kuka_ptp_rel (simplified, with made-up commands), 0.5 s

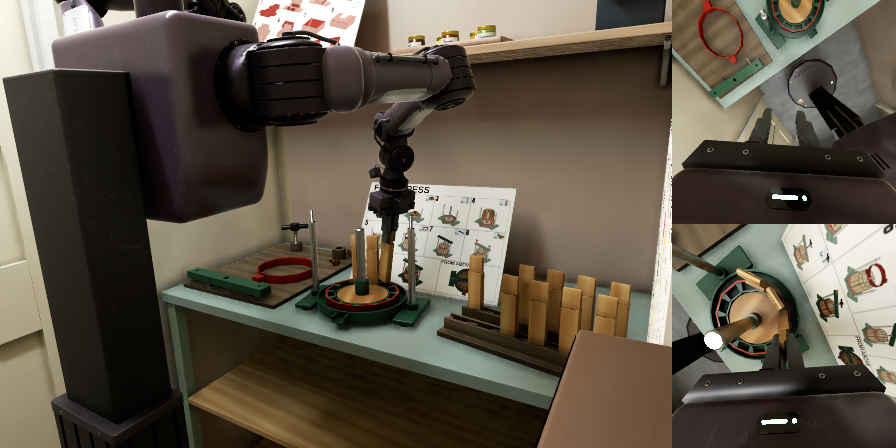R joints 92 23 -110 73 -62 10 76, 586 -98 177, 7 17 -98, 91 -41 0, 8. L joints 158 39 -115 127 -76 53 135, 332 137 480, 0 0 -100, -63 -78 0, 34. Torso joints 853. Base. Camera -443 -628 495, 81 54 -23, 54 -84 -5

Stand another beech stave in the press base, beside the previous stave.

R: PTP_REL {A1 -1.19, A2 -0.36, A3 -0.52, A4 -1.55, A5 0.59, A6 -0.44, A7 -0.63}
R: GRIP(0.0)
